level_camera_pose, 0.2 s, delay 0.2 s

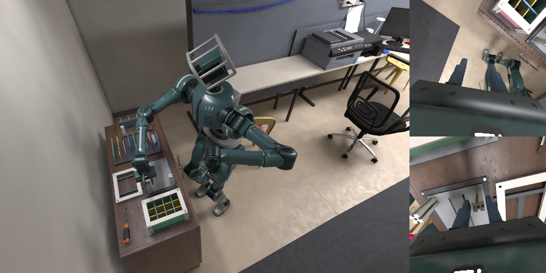R -328 1087 671, -1 100 0, -93 -1 -38, 32. L 28 897 558, 0 100 0, -67 0 75, 44. Base. Camera 1975, 0 72 69, 100 1 0
R418772418499600500407499462032 L507724389500600500433500575044 B500500500

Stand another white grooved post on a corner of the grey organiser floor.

R415761423499600501407499462036
